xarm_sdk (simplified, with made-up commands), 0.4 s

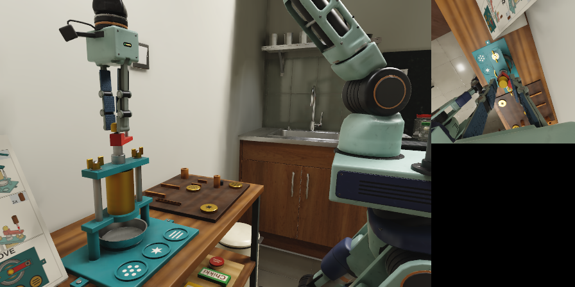R 524 326 290, 0 0 -100, 99 -11 0, 33. Base. Camera 78 727 339, 45 -88 -17, -89 -46 1
arm.set_servo_cartesian([523.6, 325.6, 290.2, 179.9, -0.2, 83.5])
arm.set_gripper_position(205)
base.move(0.0, 0.0, 0.0)

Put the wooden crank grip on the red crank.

arm.set_servo_cartesian([517.8, 312.1, 315.2, 180.0, -0.2, 83.5])
arm.set_gripper_position(208)
base.move(0.0, 0.2, 0.0)
